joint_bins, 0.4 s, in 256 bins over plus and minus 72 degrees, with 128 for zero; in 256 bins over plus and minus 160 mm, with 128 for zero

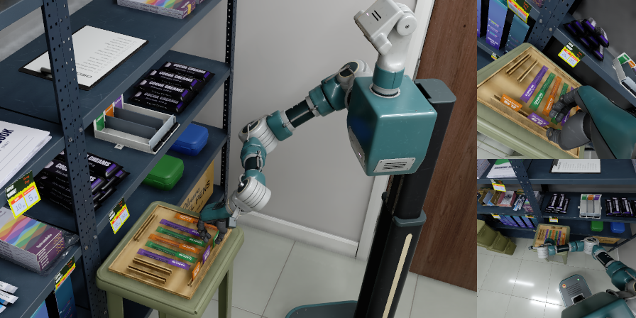R joints 53 8 -75 95 16 -111 100, 510 74 301, 0 0 -100, 85 -53 0, 16, tips 15 32 125, 24 62 125, 6 62 126, -10 40 66, -21 39 60. Torso joints 773. Base. Camera 695 1293 1536, -16 -78 -61, -99 16 5

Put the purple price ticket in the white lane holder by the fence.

127 126 127 118 126 136 127 41 128 128 128 128 128 128 128 128 128 128 128 128 128 128 128 128 128 128 128
